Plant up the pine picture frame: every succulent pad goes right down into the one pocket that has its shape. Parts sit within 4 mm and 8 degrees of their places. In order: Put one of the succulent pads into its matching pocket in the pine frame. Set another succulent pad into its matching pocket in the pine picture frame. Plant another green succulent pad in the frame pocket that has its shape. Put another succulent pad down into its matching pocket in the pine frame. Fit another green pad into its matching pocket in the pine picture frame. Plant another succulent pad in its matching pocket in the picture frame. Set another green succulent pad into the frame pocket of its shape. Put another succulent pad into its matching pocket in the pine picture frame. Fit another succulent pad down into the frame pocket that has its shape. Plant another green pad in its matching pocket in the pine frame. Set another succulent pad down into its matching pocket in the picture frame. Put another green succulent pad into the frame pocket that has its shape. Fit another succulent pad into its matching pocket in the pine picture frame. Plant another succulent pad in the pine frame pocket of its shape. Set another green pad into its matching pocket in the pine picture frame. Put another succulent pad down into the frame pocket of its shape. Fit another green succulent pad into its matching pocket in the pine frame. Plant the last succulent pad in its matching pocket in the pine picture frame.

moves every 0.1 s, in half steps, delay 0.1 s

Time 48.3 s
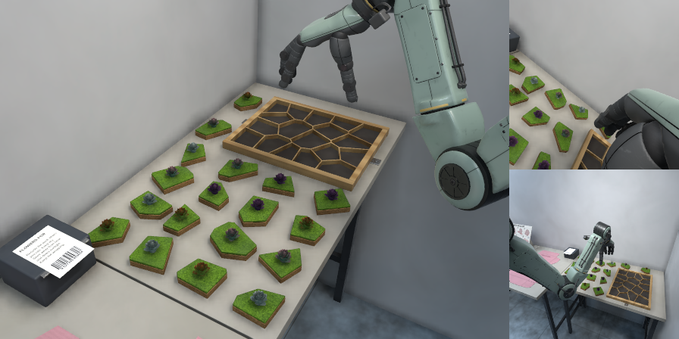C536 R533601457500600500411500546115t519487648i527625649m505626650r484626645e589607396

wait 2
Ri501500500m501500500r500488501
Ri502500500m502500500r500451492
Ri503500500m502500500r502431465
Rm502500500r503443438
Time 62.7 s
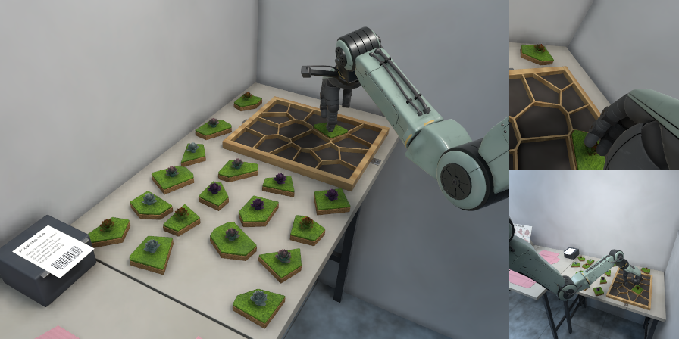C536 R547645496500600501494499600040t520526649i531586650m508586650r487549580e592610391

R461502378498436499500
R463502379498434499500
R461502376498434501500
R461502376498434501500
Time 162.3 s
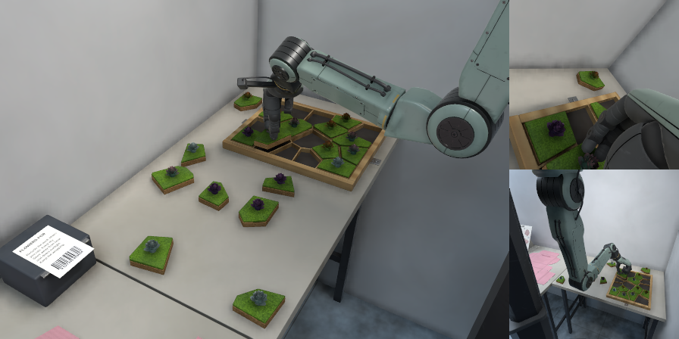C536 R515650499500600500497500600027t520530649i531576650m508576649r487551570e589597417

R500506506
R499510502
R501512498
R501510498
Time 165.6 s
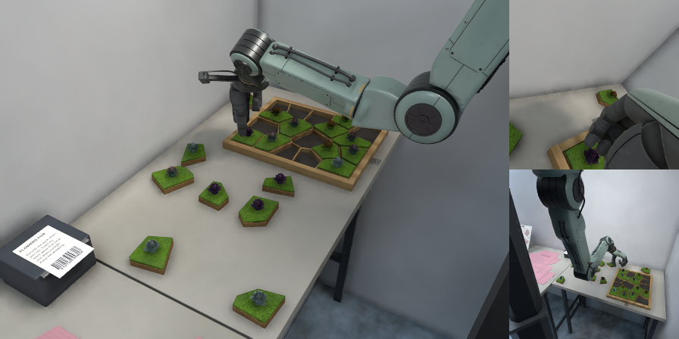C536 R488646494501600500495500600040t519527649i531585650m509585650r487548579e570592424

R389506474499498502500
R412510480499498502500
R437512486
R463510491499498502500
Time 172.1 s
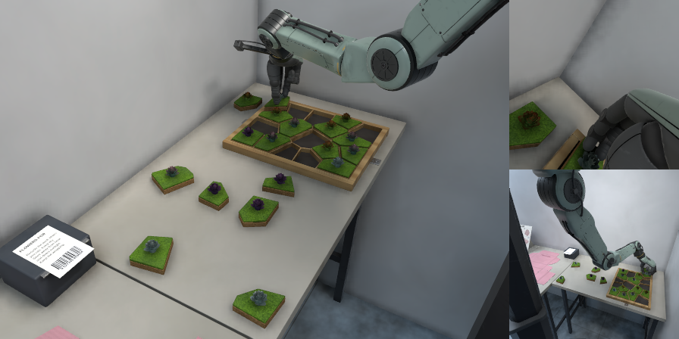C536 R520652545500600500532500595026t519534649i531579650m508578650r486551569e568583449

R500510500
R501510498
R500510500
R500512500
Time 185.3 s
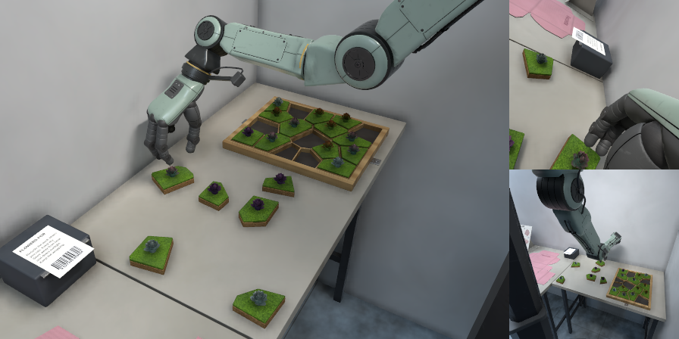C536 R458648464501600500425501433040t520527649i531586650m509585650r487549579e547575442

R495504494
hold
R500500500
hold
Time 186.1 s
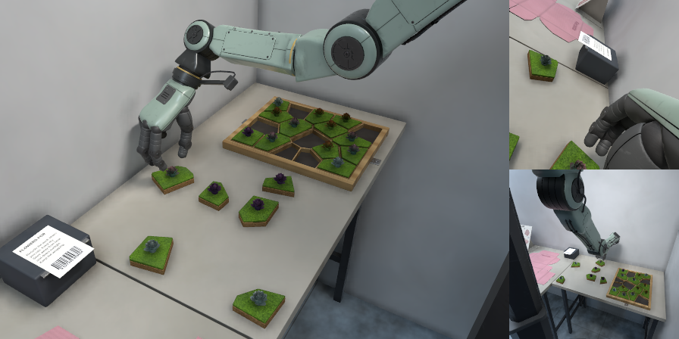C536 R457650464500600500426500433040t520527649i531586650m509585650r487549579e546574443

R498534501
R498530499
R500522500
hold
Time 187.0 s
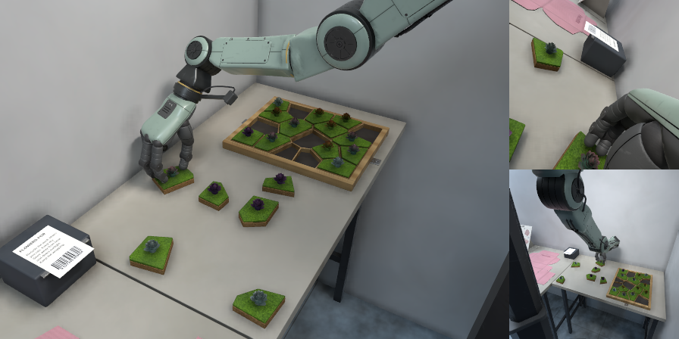C536 R456658464500600500426500433039t520527649i531585650m509585650r487549579e543571445

hold
Rt500505500i500494500m500494500
Rt500504500i500494500m500494500
Rt500504500i500494500m500494500
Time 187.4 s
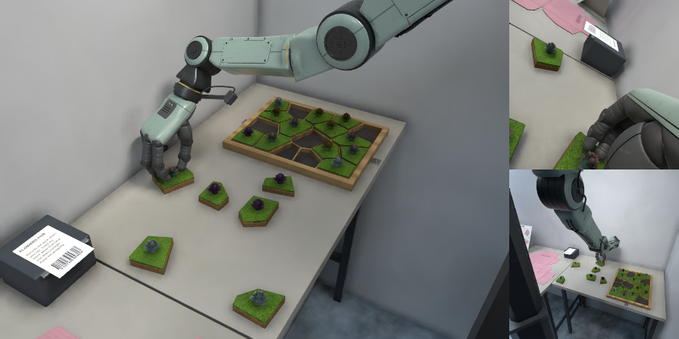C536 R456658464500600500426500433026t520532649i531577650m509577651r487549579e543571445

Rt500502499i499499499m499499499
Rt500506498i499498499m499498498r500500498
Rt500508498r500500496
R500492500i500497499m500497499
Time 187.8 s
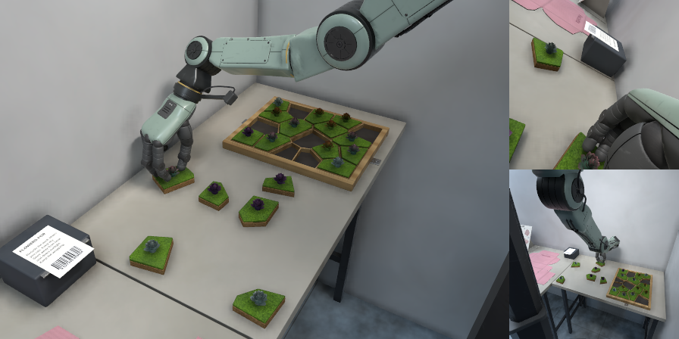C536 R456658464500600500426500433025t519533648i531577650m508577650r487549577e543571445

R500482500r500500496
R500468500i499496499r500500497
R502456501r500500497
R509452505500508500500r500501497
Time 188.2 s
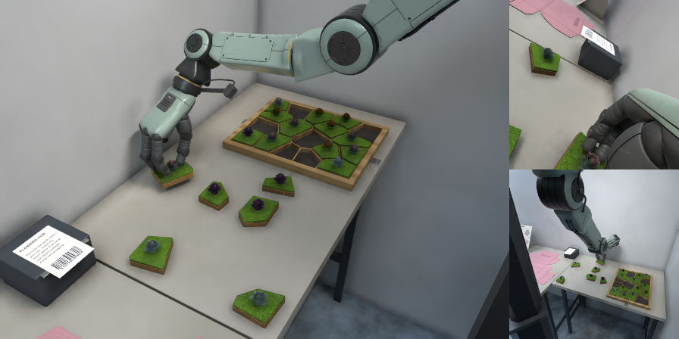C536 R456651464500600500426500433025t519533648i531577650m508577650r487549573e546574443

R517452507500518500500
R530464511498530499500
R539478518498540499500t501506499r500501498
R548488522501548498500
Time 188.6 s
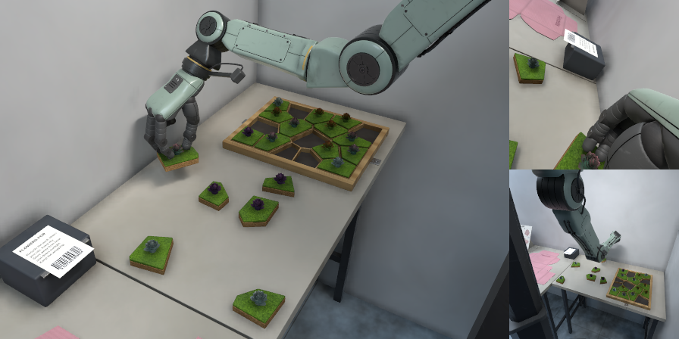C536 R462643467500600500413500450025t519533648i531577650m508577650r487550570e557583438

R557494527501560498500
R564500531500570500500
R570502531500574500500
R570500533500576500500
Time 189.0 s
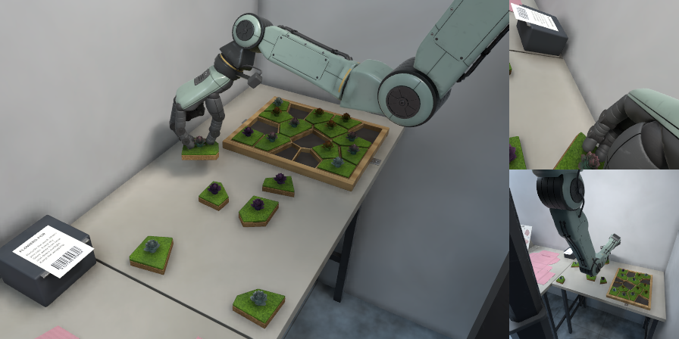C536 R476642473500600500400500499025t520533649i531577650m508577650r487550569e575592427

R570502533500576500500
R568502532502574499500
R566502532502572499500
R564502531501570498500
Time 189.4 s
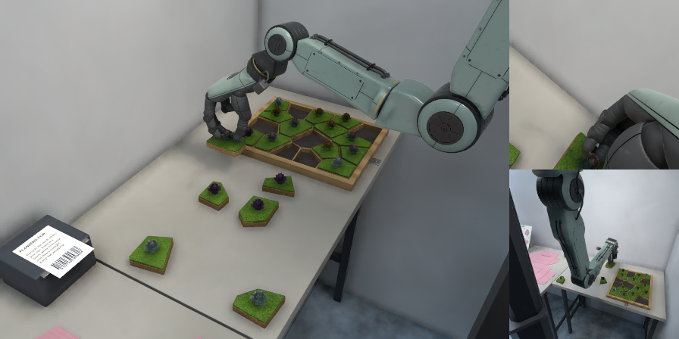C536 R491642480499600499415500553025t520533649i531577650m508577650r487550569e588596418

R564502531501570498500
R566502532502572499500
R570502533501574496500
R571502535501576496500
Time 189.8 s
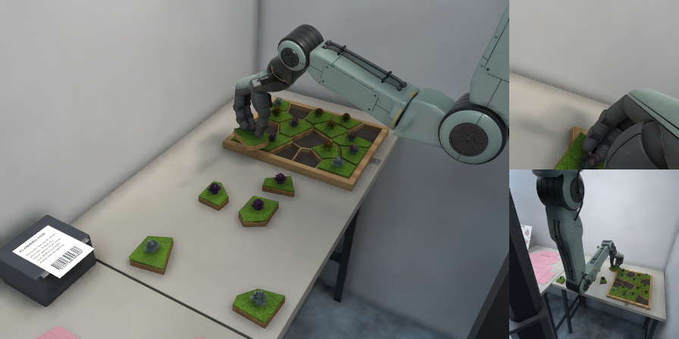C536 R506642487499600499456500590025t520533649i531577650m508577650r487550569e593597413

R573502536501580498500
R573502536501580498500
R573500536501580496500
R573500536501580496500
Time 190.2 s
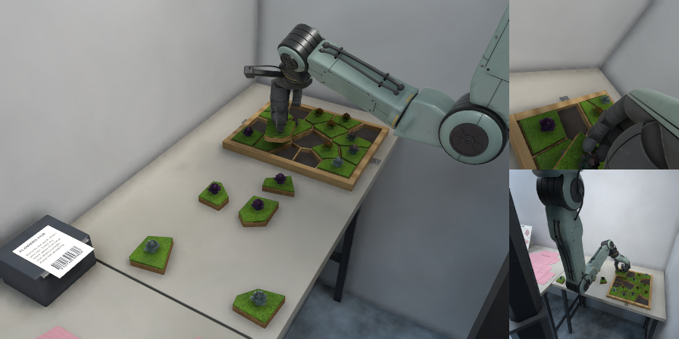C536 R522642495499600500515500599025t520533649i531577650m508577650r487550569e592597414

R569502535499576496500
R564502531499568498500
R551504525499556498500t499506498
R535510516499540496500
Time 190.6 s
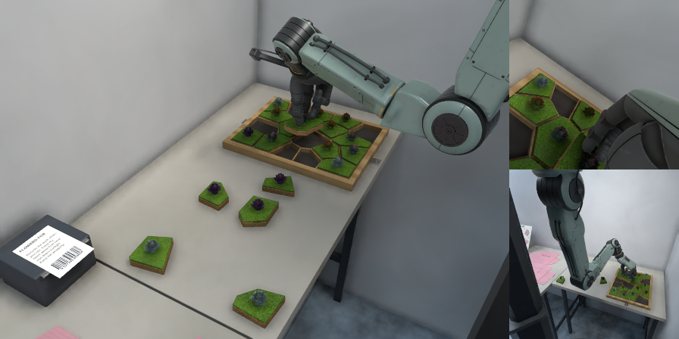C536 R536643502498600500562501578025t519533648i531577650m508577650r487550569e586596420

R520518510499524496500
R509528505501510498500
R502530501
R500526500
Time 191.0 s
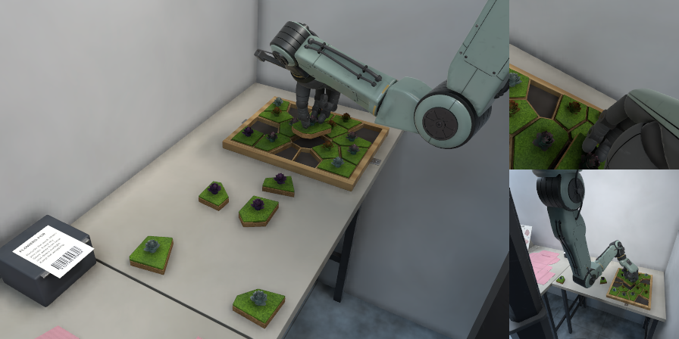C536 R539648503500600500571500571025t518532648i531577650m508577650r487550569e585595422

R500516500
hold
Rt501507499
R500500500
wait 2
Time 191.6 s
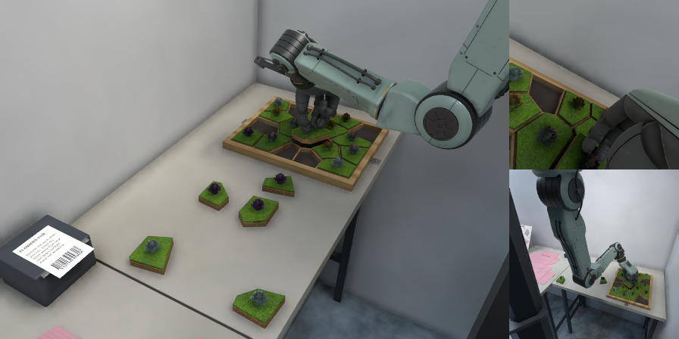C536 R539650503500600500570500571025t519533648i531577650m508577650r487550569e585595422

R500502500500502500500
R502506499500504500500
R502508499
R500510500
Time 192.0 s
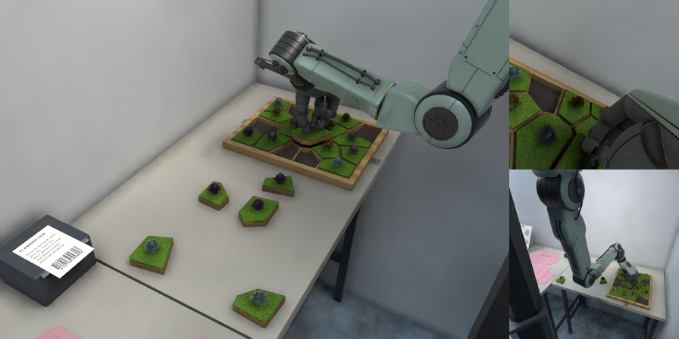C536 R539651503500600500572500570025t519533648i531577650m508577650r487550569e585595422

R500512500
R500510500
R500510500
R500512500
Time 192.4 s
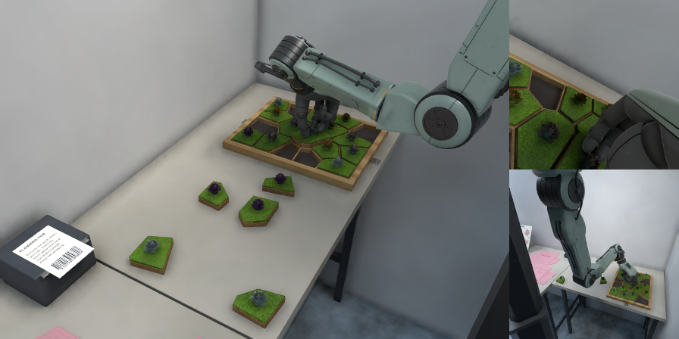C536 R539654503500600500572500570025t519533648i531577650m508577650r487550569e585595422

R500512500
R500510500
R500506500
hold
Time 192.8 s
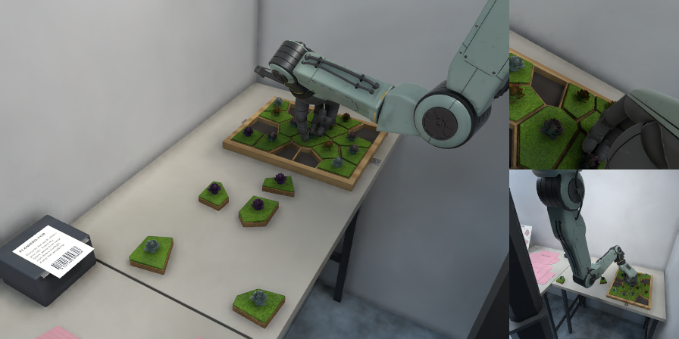C536 R539656503500600500572500570025t519533648i531577650m508577650r487550569e585595422

R500500500
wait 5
Rt501503500i500498500m500499500
Rt500501500i500499500m500499500
Rt500499500i500501500m500501500
hold
Rt500499500i500501500m500501500
Rt500499500i500502500m500502500
Rt500495500i500505500m500505500
Rt500493500i500507500m500507500r500499505
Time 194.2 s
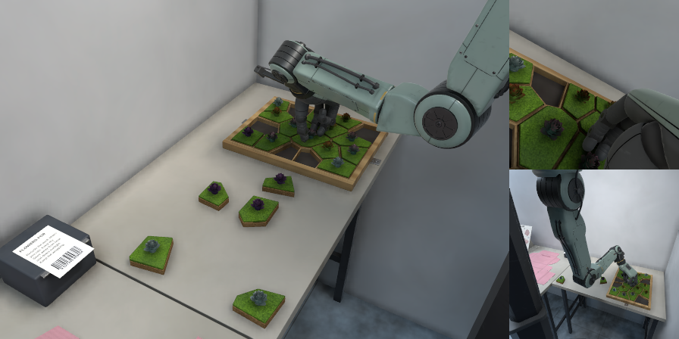C536 R539656503500600500572500570031t519530648i531580650m508580650r487550569e585595422

Rt501493500r500499507
Rt501495500r500499507
Rt501499500r500499505
Rt500502500r500499503
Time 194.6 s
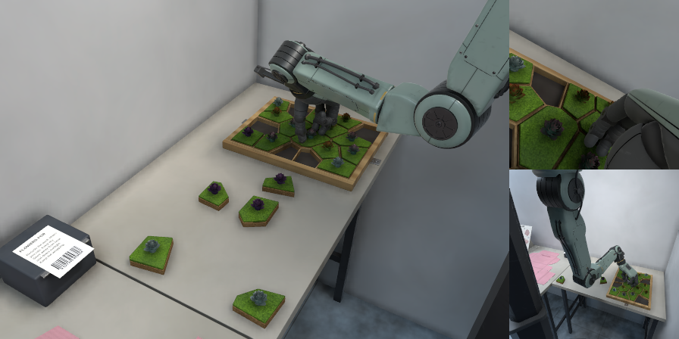C536 R539656503500600500572500570043t519523648i531586650m508585650r487549578e585595422

R500496500t500503500r500500502
R500486500t500503500
R500474500r500500501
R501462498
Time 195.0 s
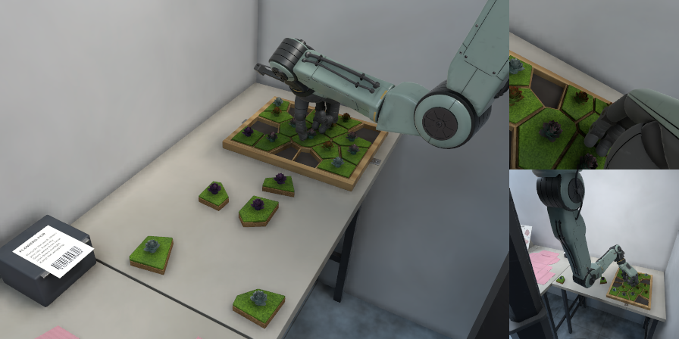C536 R539653503500600500572500570040t520526648i531586650m508585650r487549579e585595422

R498458493500498500500
R491466483498496499500
R482480463498490499500
R469492441500482500500
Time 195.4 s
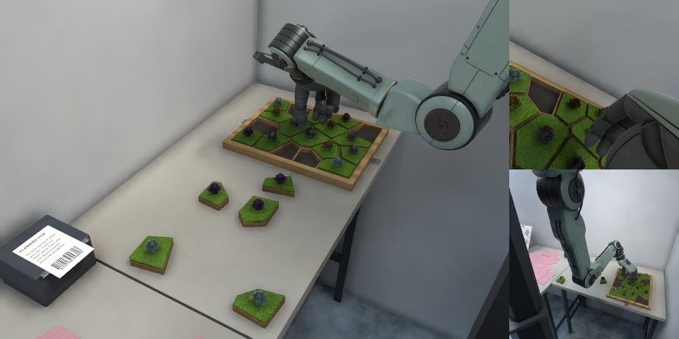C536 R537646499500600500569500573040t520527648i531586650m508585650r487548580e586596420

R459498419500478500500
R452500402500474500500
R446500392500470500500
R445500390498468501500
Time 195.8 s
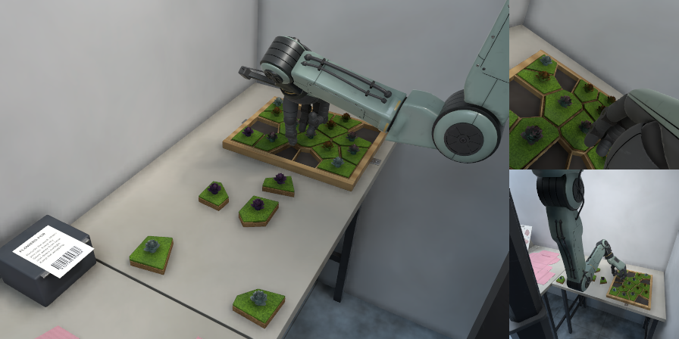C536 R525645475501600501550499586040t520527648i531586650m508585650r487548580e591597412

R445502390498468501500
R445502390498470501500
R444502392498470501500
R445504396498470501500
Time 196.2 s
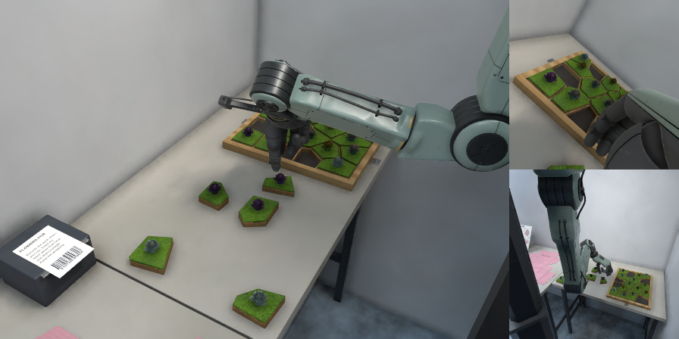C536 R514645454500600501532499595040t520527648i531586650m508585650r487548580e593597409

R452510407498474499500
R463514427498480499500
R475514451496486501500
R485512473496492501500
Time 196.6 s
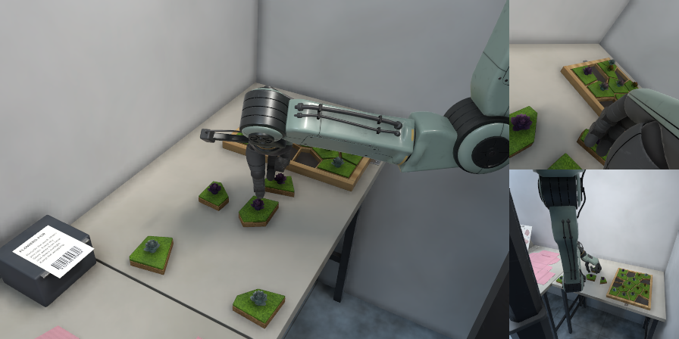C536 R506648438501600501516499599040t520527648i531586650m508585650r487548580e591597407

R493506490498496501500
R497502497
hold
hold
hold
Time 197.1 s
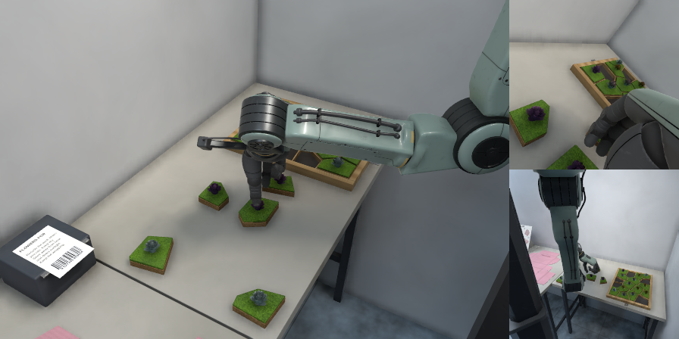C536 R505649436500600500514500599040t520527648i531586650m508585650r487548580e591597407

R502510501
R502522501
R500530500
R498534499
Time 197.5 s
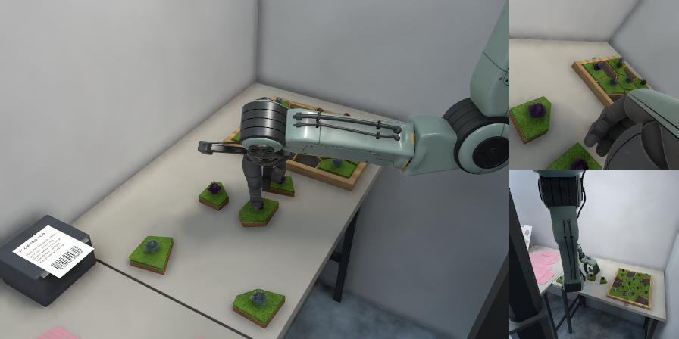C536 R505653436500600500514500599040t520527648i531586650m508585650r487548580e591597407

R500530500
R500522500
hold
R500502500
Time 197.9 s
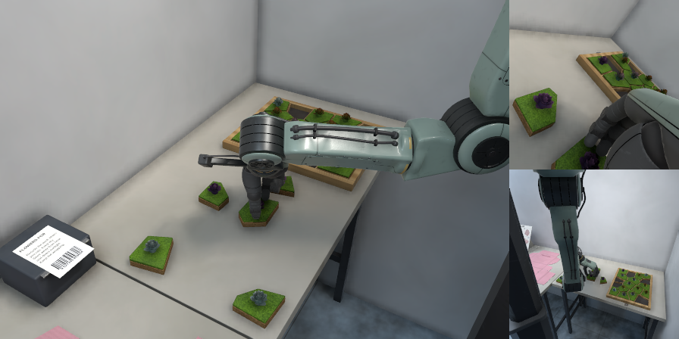C536 R505658436500600500515500599040t520527648i531586650m508585650r487548580e591597407

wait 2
Rt500501500i500498500m500498500
Rt500504500i500494500m500494500
hold
Rt500504500i500494500m500494500
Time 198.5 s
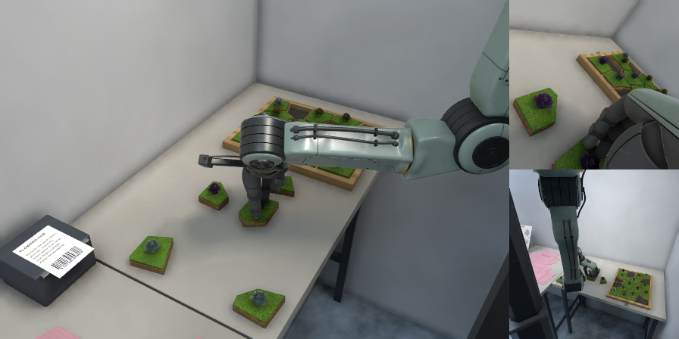C536 R505658436500600500514500599032t520530648i531581650m508581650r487548580e591597407

Rt500503500i500494500m500494500
Rt500503500i500494500m500494500
Rt500499500i500493499m500499499
Rt500503499i499498499m500499499
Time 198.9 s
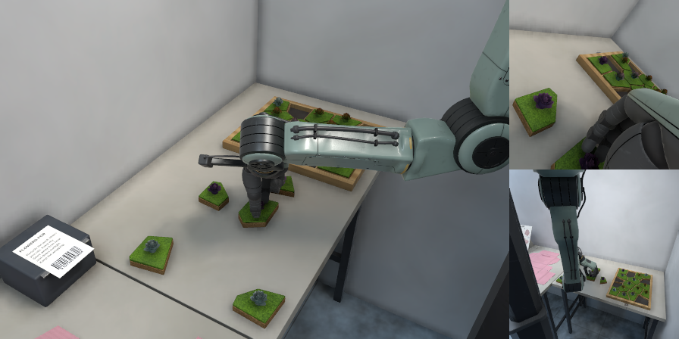C536 R505658436500600500514500599027t520530649i531575650m508576650r487548580e591597407

Rt500508499i499498499m500497499r500500497
Rt500507498i499500499r500500496
R500498500t500505499m500498499
R500492500i500498500r500500497
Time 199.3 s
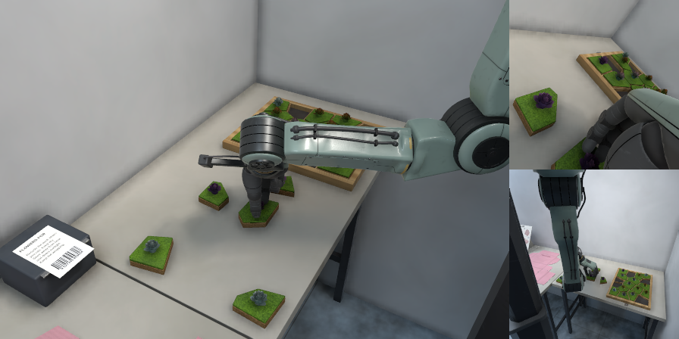C536 R505658436500600500514500599026t520531648i531576650m508576650r487548576e591597407

R500482500r500500497
R502466501m500497499r500501497
R501456502500498500500
R500452515500492500500t501505499r500501498
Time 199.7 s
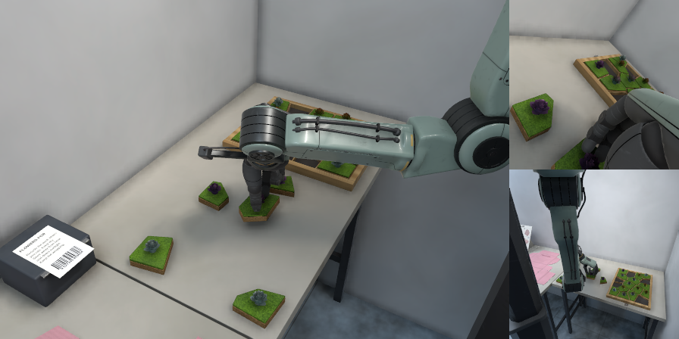C536 R505651436500600500514500599026t520531648i531576650m508576650r487549573e591597407

R501452532500484500500t501506499i499497499
R503462559500472500500t501507499m500496499r500501498
R504476585500460500500
R506488593502456501500t500507499i500497499
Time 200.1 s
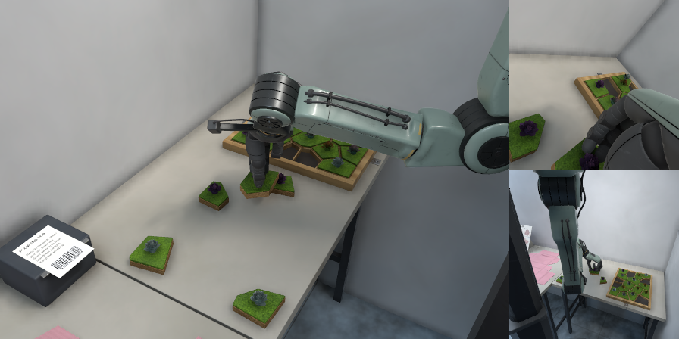C536 R506643449500600499493501600025t520531649i530576650m508576650r487550570e597598408

R506496592502454501500r499500499
R505500589502456501500
R504500587502458501500
R502500584501458502500
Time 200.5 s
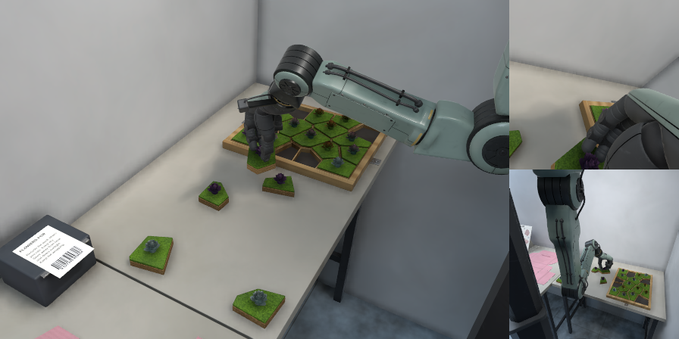C536 R507642468501600499460501592025t520531649i531576650m508576650r486550570e600598408

R503500582501460502500
R505500583502460501500
R505500583502460501500
R504500585501460502500
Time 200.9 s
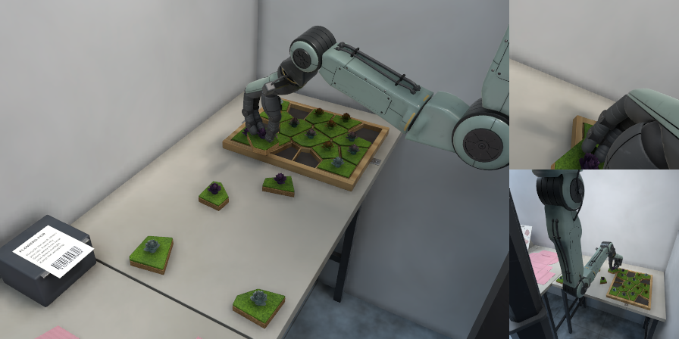C536 R508642487501600499434501575025t520531649i531576650m508576650r486550570e596597412

R504500585501460502500
R504498585502460501500
R504498585502458501500
R504500585502458501500
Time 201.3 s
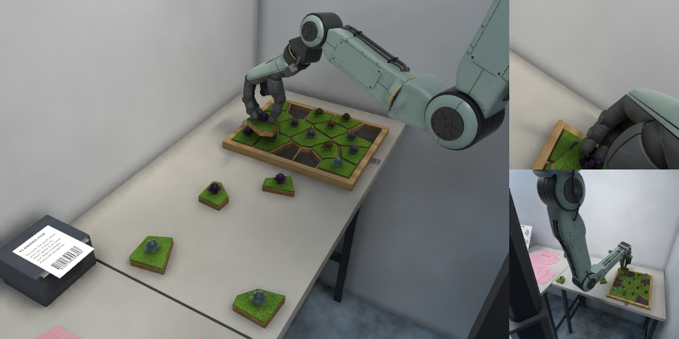C536 R509642505500600500414500550025t520531649i531576650m508576650r486550570e588595426

R505502576500462500500
R503508555500472500500
R503516532502484501500
R503526511
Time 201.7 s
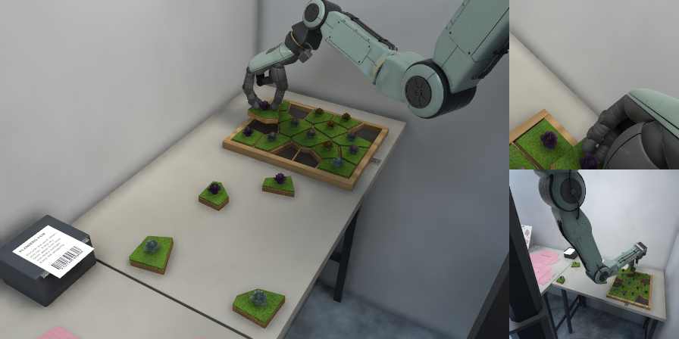C536 R509645519500600500404500530025t520531649i531576650m508576650r486550570e583591440

R501528502
R501526498
R500516500
R500508500
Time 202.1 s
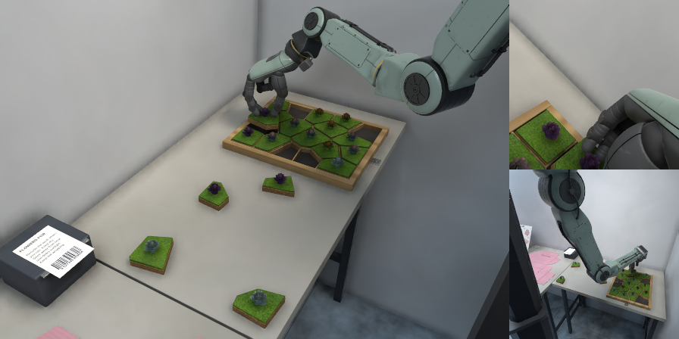C536 R510650519500600500405500530025t520531649i531576650m508576650r486550570e583591440

hold
hold
hold
R498502499500498500500
R496504501500496500500
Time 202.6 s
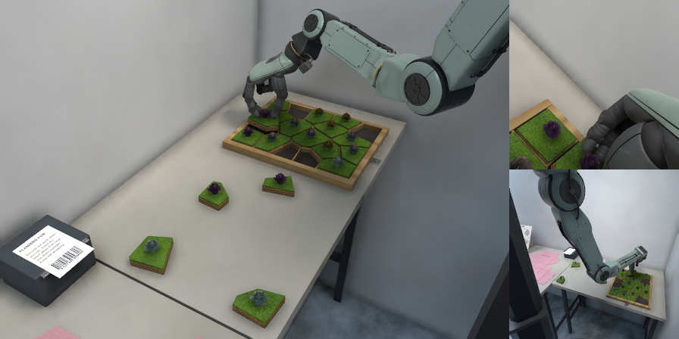C536 R509650519500600500404500529025t520531649i531576650m508576650r486550570e583591440

R498506501500496500500
R500510500
R500510500
R500510500
